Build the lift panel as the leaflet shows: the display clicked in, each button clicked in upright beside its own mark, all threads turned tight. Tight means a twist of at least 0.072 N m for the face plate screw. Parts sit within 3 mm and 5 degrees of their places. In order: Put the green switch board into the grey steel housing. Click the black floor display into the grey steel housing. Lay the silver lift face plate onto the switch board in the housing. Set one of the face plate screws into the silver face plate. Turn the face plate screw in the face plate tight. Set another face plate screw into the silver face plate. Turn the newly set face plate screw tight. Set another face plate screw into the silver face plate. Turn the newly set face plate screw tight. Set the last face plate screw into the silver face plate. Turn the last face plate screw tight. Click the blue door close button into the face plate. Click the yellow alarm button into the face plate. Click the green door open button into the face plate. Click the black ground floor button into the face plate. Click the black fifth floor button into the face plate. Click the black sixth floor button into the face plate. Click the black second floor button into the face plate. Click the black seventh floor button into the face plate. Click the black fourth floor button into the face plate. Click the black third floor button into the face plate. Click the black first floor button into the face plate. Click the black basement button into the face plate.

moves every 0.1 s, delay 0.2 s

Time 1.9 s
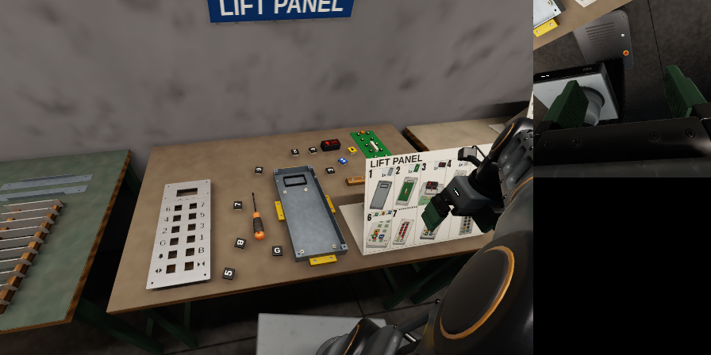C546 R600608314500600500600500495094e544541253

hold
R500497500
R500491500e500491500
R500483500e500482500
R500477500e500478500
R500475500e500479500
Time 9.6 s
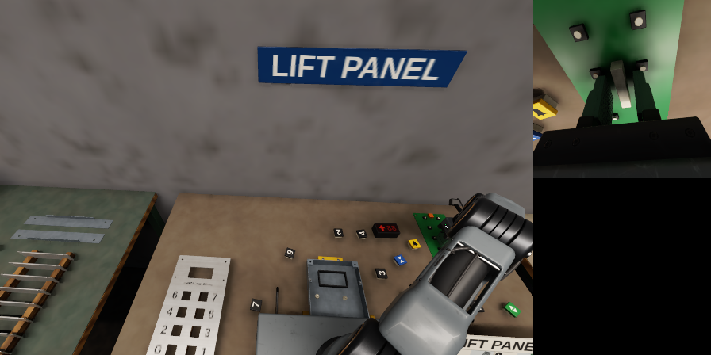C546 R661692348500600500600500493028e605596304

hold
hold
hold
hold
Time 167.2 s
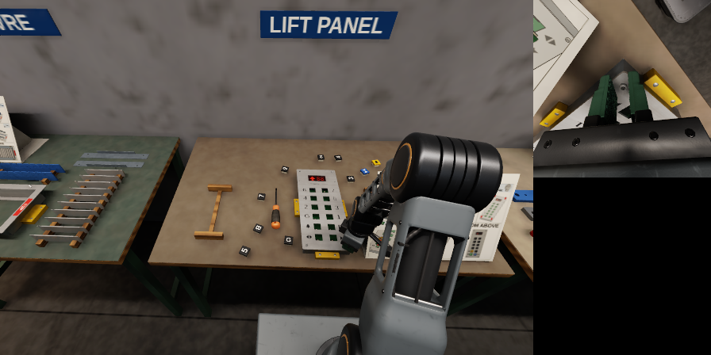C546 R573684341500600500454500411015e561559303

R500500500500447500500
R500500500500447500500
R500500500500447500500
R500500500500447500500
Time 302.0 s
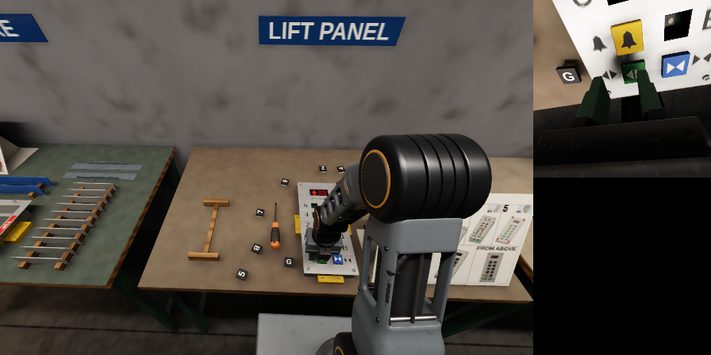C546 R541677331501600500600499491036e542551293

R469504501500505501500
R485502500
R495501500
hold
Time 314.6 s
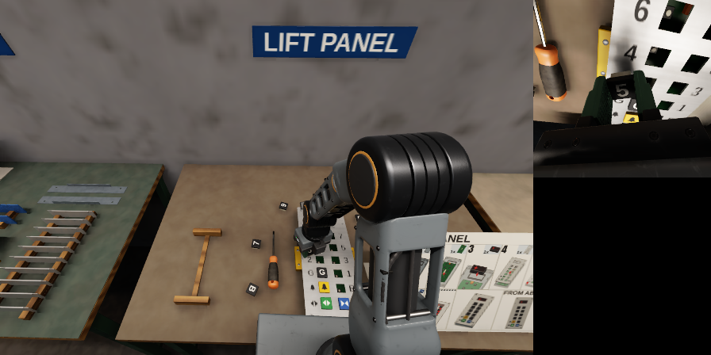C546 R544677336499600500597501523029e547552296

R531500508500513499500
R514500504500507499500
R504500501
hold
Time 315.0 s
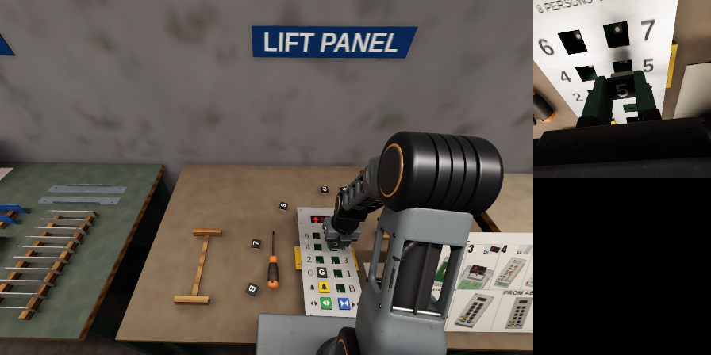C546 R561677340500600500600500496029e554554298

hold
R497505501
R494510502
R495512501
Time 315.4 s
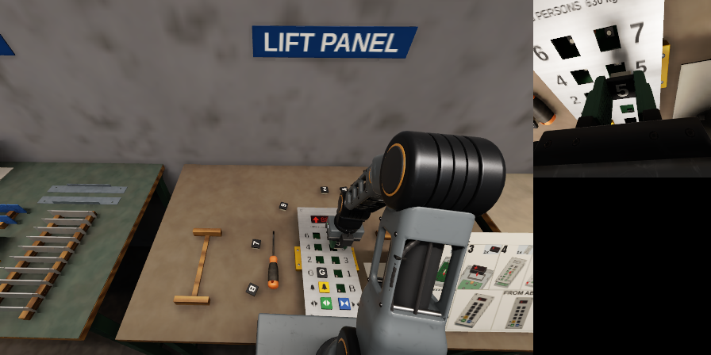C546 R562677341500600500600500496029e554554298

R498510500
R500509500
R500508501
R500507500
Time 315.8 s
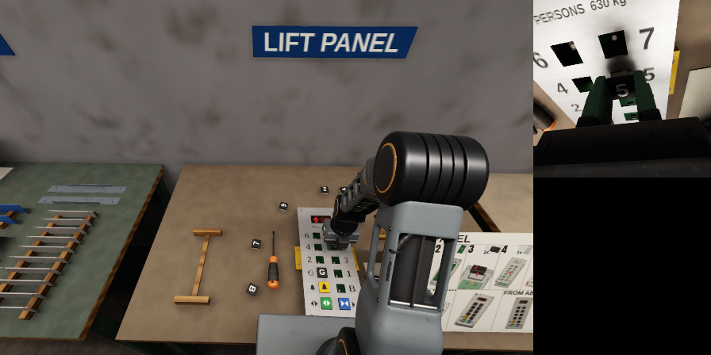C546 R560681341500600500600500496029e554557302

R500505500
R500505500
R500506500
hold
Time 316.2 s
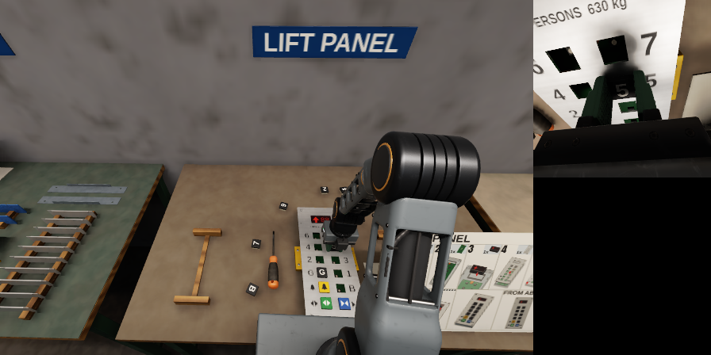C546 R560684341500600500600500496029e554558304

hold
R500502500500500500510
R500500500500500500507
R500499500
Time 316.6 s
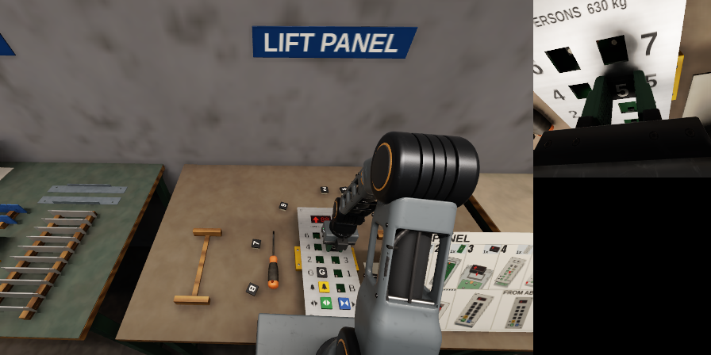C546 R560684341500600500600500496029e554558304

hold
hold
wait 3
R500490500
R499482501500501500500
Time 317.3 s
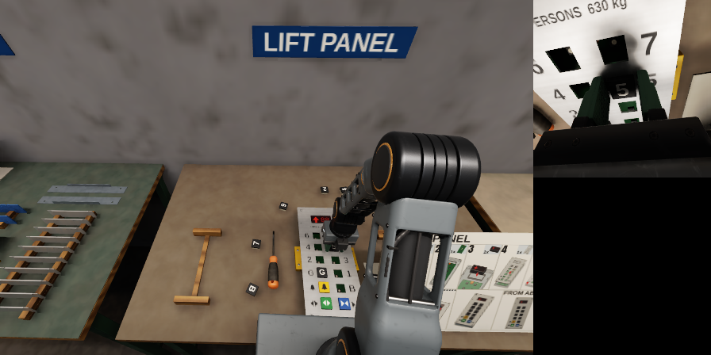C546 R560683341500600500600500496036e554557303

R492483509500510500500
R484490519500521500510
R475496532500534500500
R468500540500544500500
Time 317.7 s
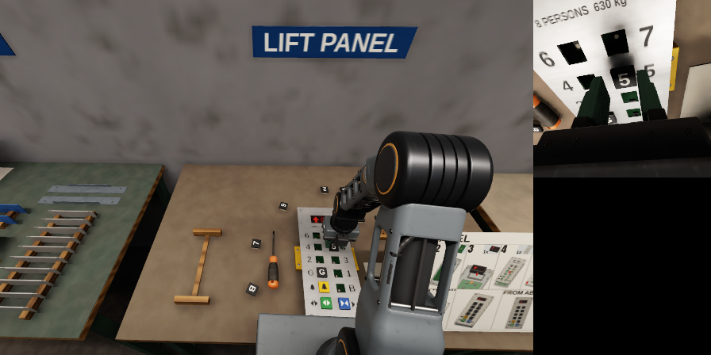C546 R558677344500600500599500485036e551555300

R464502545500550500500
R464503545500550501500
R463503546501551501500
R463502546501551500500
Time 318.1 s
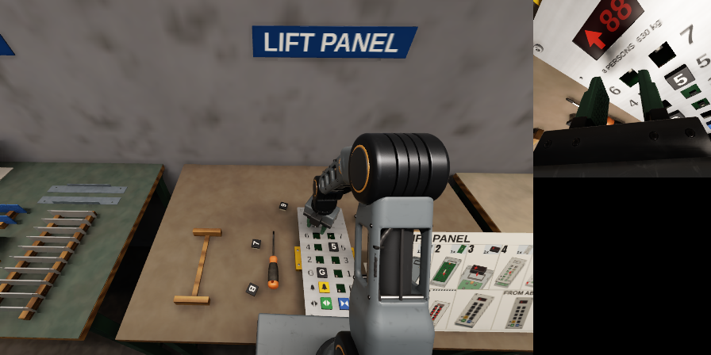C546 R544677361501600499569499427046e544562309

R464502545500550500500
R466502542500547501500
R475502532501536501500
R484501521501523501500
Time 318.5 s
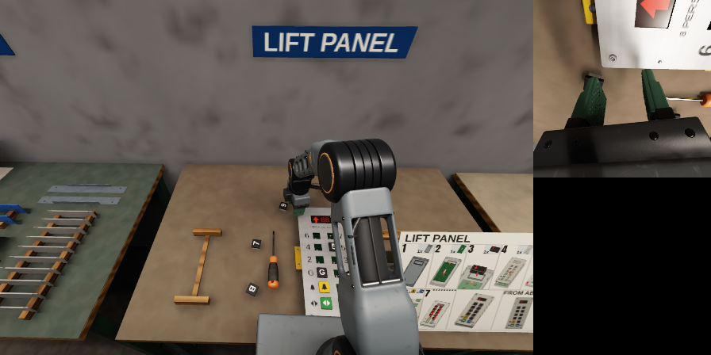C546 R529678381501600499500499400046e537574319

R492501510501512500500
hold
R500500500
hold
